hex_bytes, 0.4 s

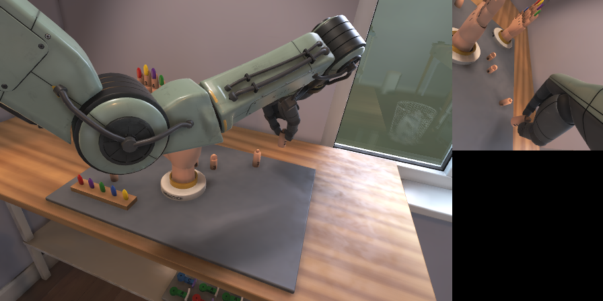R 156 294 587, 29 94 20, -58 0 82, 4, tips 19 39 148, 21 71 150, 8 54 76, -13 51 68. Base. Camera 1206, 3 52 85, 100 -6 0

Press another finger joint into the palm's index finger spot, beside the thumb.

A16A6E55A8A480499CFFF800800800800800800800800800800800800800800800
